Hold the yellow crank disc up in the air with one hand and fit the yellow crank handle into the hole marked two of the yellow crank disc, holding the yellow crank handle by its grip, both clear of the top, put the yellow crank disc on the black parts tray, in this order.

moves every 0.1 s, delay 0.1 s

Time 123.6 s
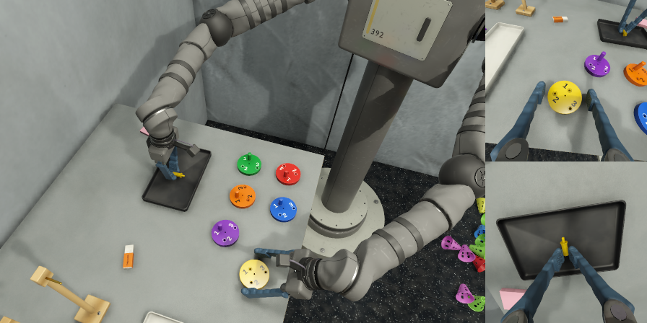C554 R440718397498600500474500404010e475643473 L499715321428565525532500595088e613656351

L500502499
L500504499
L500505500
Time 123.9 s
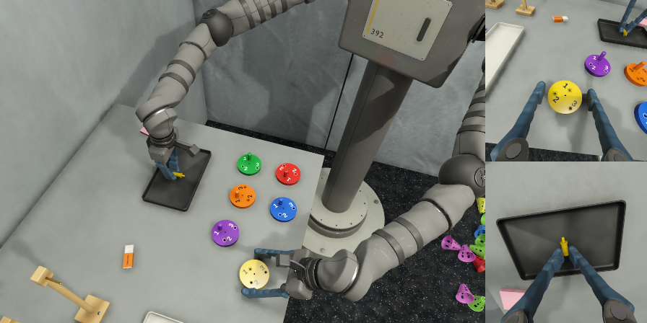C554 R440718397498600500474500404010e475643473 L499715321429565524532500595088e613656351

L500504500
hold
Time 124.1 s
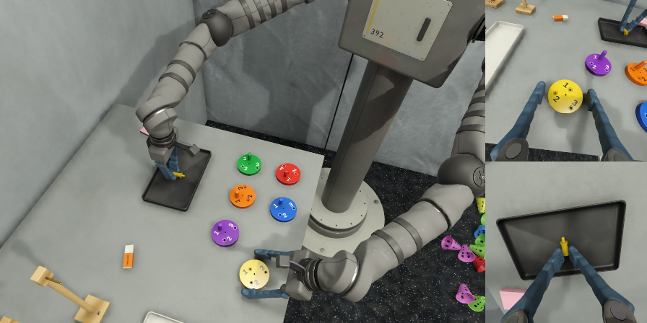C554 R440718397498600500474500404010e475643473 L499716321429565524532500595088e613656352

hold
L500502500500500500473
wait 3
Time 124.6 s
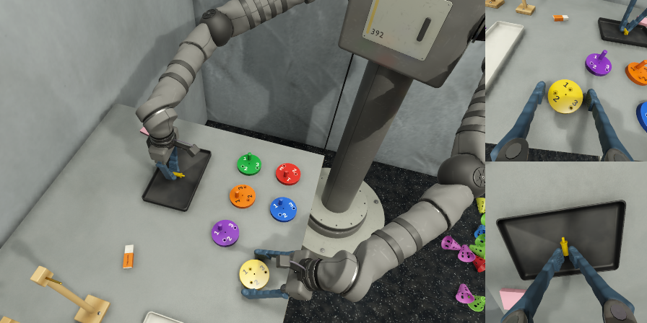C554 R440718397498600500474500404010e475643473 L499716321428565524532500595088e613656352

hold
hold
hold
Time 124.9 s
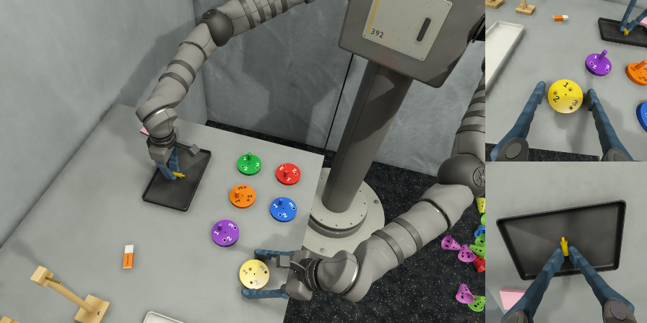C554 R440718397498600500474500404010e475643473 L499716321428565524532500595086e613656352

L499502500
hold
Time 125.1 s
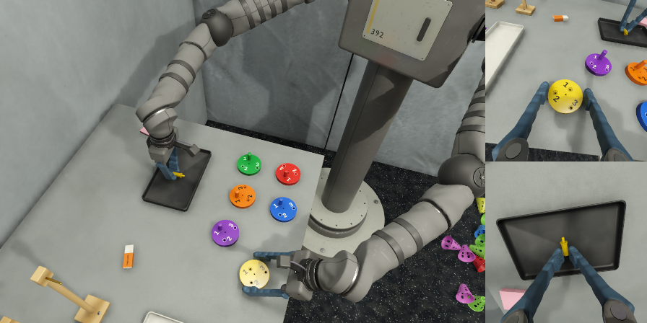C554 R440718397498600500474500404010e475643473 L499716321428565524532500595073e613656352

hold
R500496500 L500496500
R501488500 L501489501
